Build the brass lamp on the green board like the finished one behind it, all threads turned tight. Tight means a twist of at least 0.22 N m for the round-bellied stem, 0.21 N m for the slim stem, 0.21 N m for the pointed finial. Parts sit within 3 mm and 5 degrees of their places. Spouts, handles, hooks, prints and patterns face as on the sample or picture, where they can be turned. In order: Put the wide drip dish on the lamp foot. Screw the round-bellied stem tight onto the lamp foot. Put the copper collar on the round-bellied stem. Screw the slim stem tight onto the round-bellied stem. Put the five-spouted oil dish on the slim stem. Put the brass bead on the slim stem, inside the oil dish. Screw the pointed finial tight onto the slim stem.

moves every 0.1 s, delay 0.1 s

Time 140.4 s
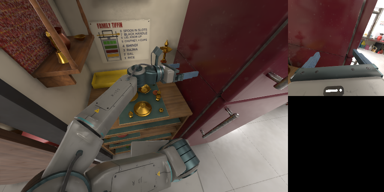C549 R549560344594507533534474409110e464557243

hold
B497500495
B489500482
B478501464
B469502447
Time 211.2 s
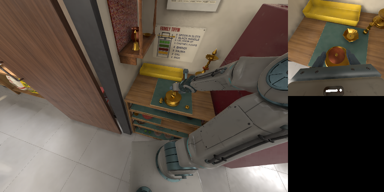C549 R560626380495576565600501507067e566521278

R501499499
R500497498499500500500
R500492496
R503482495498501501500
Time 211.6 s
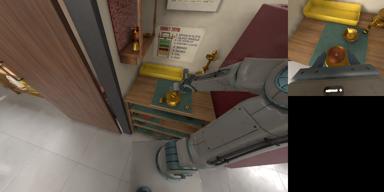C549 R560625379495577564600501507067e568522276

R504473496497502502500
R511465500494505503500
R516463506491507504500
R522468516489507505500
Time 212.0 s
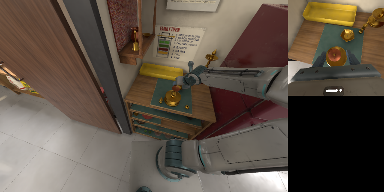C549 R563612379495581559600504502067e587530267

R529477525487508505494
R534489532487509504500
R535497536487510503496
R536504537488510503500
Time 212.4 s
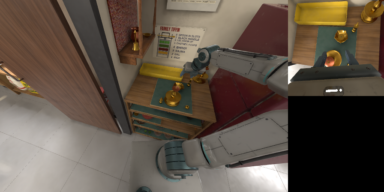C549 R576605390495590543599510489057e597537277

R537510538488510503495
R537515538488511502500
R536518537488511501497
R534521536488511500500
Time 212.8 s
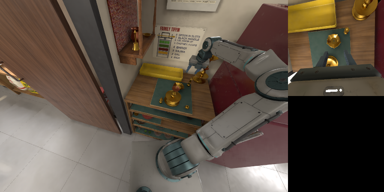C549 R591610406496597526595511472049e599547300

R533524535488511500500
R530529532489511500500
R527532527490510499500
R521530519491508498500
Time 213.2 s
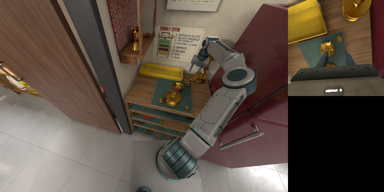C549 R604621420498600508590505456049e596563325

R514526513494506499500
R508519507497504499500
R505511502
R502504500
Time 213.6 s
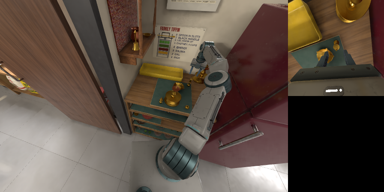C549 R609631425499600499586500449049e590577339

hold
hold
hold
R500504500
R500509500
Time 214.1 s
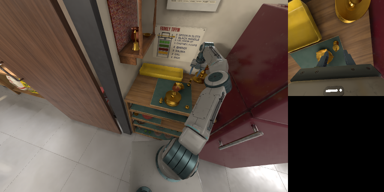C549 R609632425500600500586500449049e590577339

R500516500
R500520501
R500522500e508510499
R499522500
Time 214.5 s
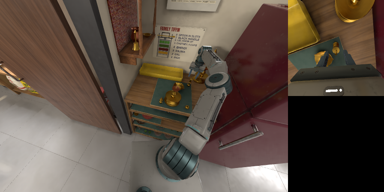C549 R609639426500600500586500449049e592579339

R500519500
R500515500
R500509500
R500505500
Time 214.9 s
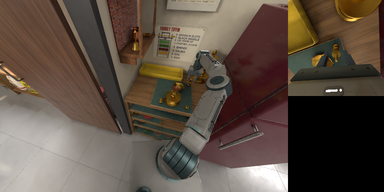C549 R609647425500600500586500449049e594582338

R500502500
hold
R500500500500500500460
R500500500500500500460
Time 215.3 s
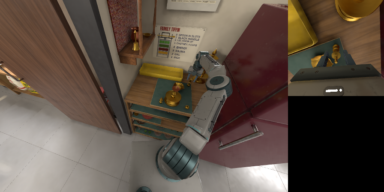C549 R609648425500600500586500449049e595583339

R500500500500500500460
R500500500500500500490
R500500500500500500490
R500500500500500500490
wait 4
R499496499500498500500
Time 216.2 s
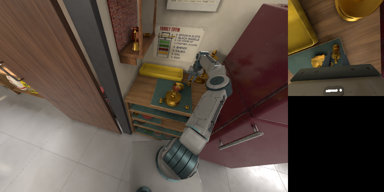C549 R609648425499600500586500449027e595583339

R498490498500497500500
R495481495500496499500
R491473491500495499500
R485466485500495500500
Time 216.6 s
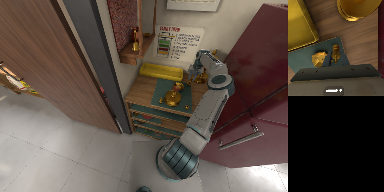C549 R607643424500600500589500454027e595580337

R480462479500495501500
R475463475500496500500
R472465472500497500500e503467472
R470467471499496500500e501469471
